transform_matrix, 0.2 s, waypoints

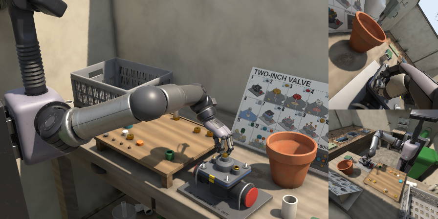R 517 -317 121, 0 -4 -100, 22 -98 3, 14, tips 13 26 104, 20 52 105, 6 53 105, -8 35 51. Base. Camera -179 -1133 768, 47 78 -42, 85 -53 -4
matrix: 0.976 0.218 0.002 0.517 0.218 -0.975 -0.035 -0.317 -0.005 0.035 -0.999 0.121; gripper: 0.014; thumb: 0.013 0.026 0.104; index: 0.020 0.052 0.105; middle: 0.006 0.053 0.105; ring: -0.008 0.035 0.051
base: 0.000 0.000 0.000

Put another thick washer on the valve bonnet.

matrix: 0.976 0.218 0.002 0.517 0.218 -0.975 -0.035 -0.317 -0.005 0.035 -0.999 0.117; gripper: 0.000; thumb: 0.015 0.032 0.103; index: 0.019 0.050 0.105; middle: 0.005 0.050 0.104; ring: -0.008 0.035 0.050
base: 0.000 0.000 0.001
